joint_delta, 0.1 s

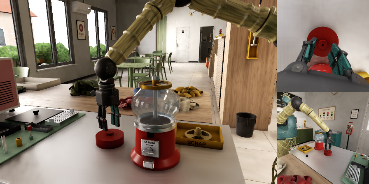R joints 117 23 22 81 -42 -47 82, 866 -290 86, -1 0 -100, -87 -50 1, 48. Torso joints 686. Base. Camera 903 513 415, -19 -95 -24, -98 20 -2

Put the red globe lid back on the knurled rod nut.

R497499498500499506502500 B500500500
